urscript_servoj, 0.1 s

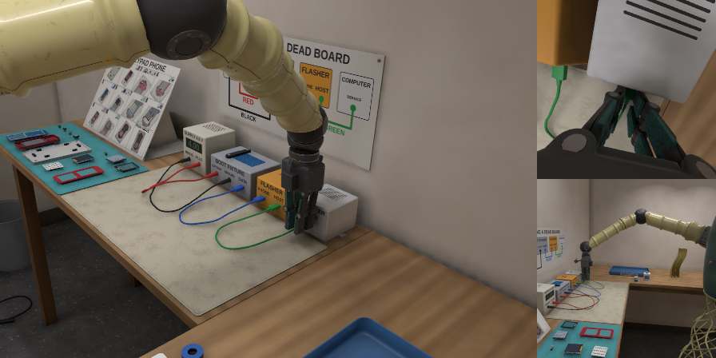R joints 113 39 31 72 126 57 24, 879 -468 845, 1 0 -100, -18 -98 0, 15. Torso joints 642. Camera 72 -952 1371, 74 53 -41, 59 -80 4
servoj([1.9678, 0.6761, 0.5373, 1.2642, 2.1914, 0.9869, 0.4162])
rq_move(221)
set_torso([0.642])

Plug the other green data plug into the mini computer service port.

servoj([1.9719, 0.6781, 0.5364, 1.2707, 2.1902, 0.9855, 0.4183])
rq_move(255)
